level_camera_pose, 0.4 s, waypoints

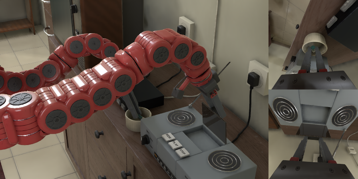R 234 665 1001, 43 88 20, -43 0 90, 40. L 0 789 1168, 39 88 -27, 46 6 89, 13. Camera 839, -1 51 86, 100 1 0
R559666500543588520457500590040 L500697542539588473546506589013

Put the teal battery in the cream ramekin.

R559666500543588520457500590038 L500701542540588474546506589023
